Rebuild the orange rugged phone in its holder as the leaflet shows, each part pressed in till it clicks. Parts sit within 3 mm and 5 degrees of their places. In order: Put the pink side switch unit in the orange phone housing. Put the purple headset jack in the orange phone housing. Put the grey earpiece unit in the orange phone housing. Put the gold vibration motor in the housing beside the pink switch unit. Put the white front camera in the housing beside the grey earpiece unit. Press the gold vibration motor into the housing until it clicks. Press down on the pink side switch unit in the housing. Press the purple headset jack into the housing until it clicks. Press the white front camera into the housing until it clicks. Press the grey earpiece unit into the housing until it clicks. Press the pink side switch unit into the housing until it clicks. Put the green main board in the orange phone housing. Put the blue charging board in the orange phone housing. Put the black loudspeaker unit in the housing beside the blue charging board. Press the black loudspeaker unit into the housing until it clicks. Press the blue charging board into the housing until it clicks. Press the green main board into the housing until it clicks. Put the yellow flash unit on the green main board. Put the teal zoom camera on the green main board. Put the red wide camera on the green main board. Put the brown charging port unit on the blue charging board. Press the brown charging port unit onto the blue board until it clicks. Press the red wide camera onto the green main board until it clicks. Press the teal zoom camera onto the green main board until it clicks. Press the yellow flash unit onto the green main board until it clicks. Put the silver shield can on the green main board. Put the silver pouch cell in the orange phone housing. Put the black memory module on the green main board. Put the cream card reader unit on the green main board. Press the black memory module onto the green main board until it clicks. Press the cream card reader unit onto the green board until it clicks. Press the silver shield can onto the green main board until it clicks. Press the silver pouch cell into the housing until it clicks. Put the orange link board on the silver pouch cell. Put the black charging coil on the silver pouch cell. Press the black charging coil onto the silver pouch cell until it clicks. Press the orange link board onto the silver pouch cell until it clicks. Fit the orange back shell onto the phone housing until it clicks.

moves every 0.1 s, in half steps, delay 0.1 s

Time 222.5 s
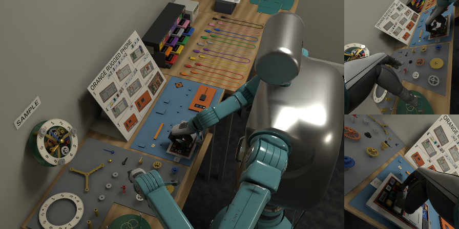C547 R510811493500600500409500541002t518534606i518557608m507544565e583780534 L476777417500600500549500413096t515512623i521394624m504394625e527734337

Rt500502499i501498499
Rt500501500i500500501
Rt500499500i500501500
Rt500498500i499502500
Rt500497500i499504500
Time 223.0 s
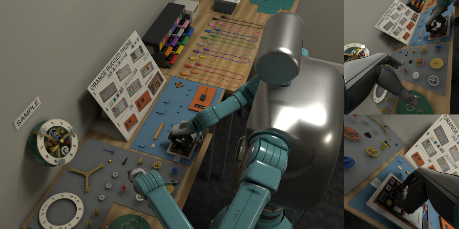C547 R510811493500600500409500541003t518533606i519558608m507544565e583780534 L476777417500600500549500413096t515512623i521394624m504394625e527734337

Ri499505500m500499504
Rm500500506
Rm500500506
Rm500500505
Rm500500502
